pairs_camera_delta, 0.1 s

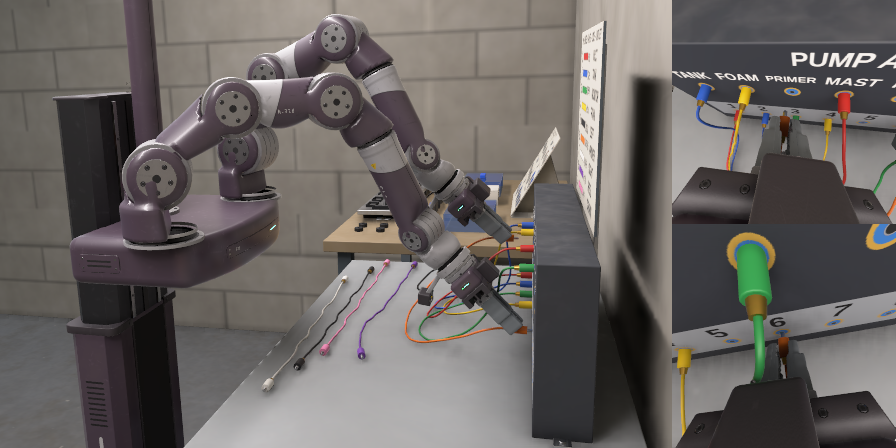R 304 171 1233, 70 72 -4, -27 21 -94, 12. L 327 17 1404, 75 65 14, -24 46 -86, 12. Base. Camera 510, -3 -98 -21

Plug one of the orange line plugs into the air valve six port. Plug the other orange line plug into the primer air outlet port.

R: position x=+9 y=-1 z=-2 rotation rx=+0.1 ry=+0.0 rz=-0.1 grip=-12 | L: position x=-1 y=+0 z=+0 rotation rx=+0.0 ry=-0.1 rz=-0.1 grip=-12 | base forward=+0 left=+0 turn_left=+0.0
